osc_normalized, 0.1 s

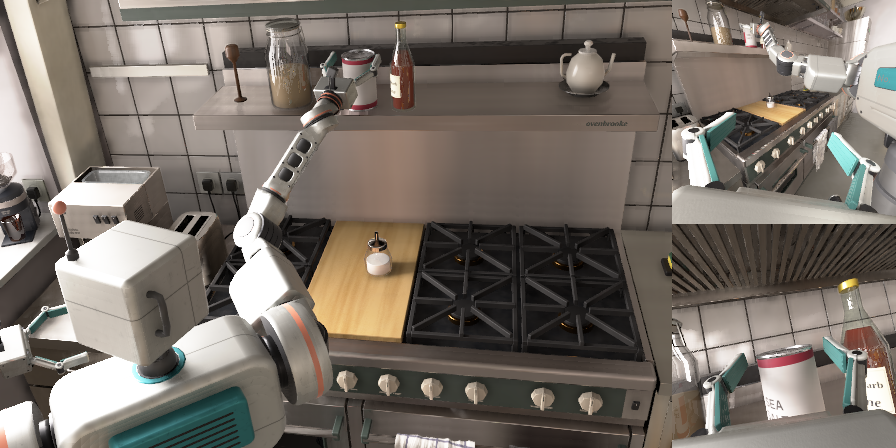R 668 -776 678, 58 -74 34, -79 -61 0, 123. L 417 123 287, 1 -100 -7, -96 1 -27, 144. Camera -968 56 1252, 78 -34 -52, -45 -89 -9

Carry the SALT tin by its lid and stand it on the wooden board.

[0.000, 0.000, 0.000, 0.000, 0.000, 0.000, -0.72, 0.000, 0.000, 0.000, 0.000, 0.000, 0.000, -1.00]
